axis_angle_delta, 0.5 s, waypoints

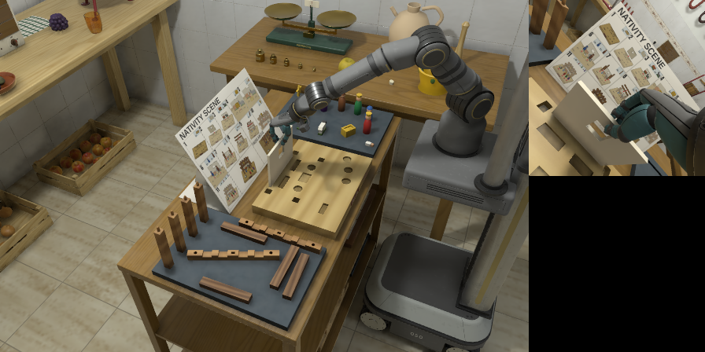R 554 254 160, 5 -1 -100, 100 9 5, 5, tips 13 29 104, 18 47 106, 3 46 105. Base. Camera 35 1281 1052, 37 -65 -67, -89 -45 -5

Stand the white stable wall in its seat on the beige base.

position: -0.1 0.0 -0.4; rotation: 0.61 -0.67 0.42 0.1; gripper: 0.8; thumb: 0.0 -0.1 0.0; index: 0.0 0.1 0.0; middle: 0.0 0.3 0.0
base: 0.0 0.0 0.0
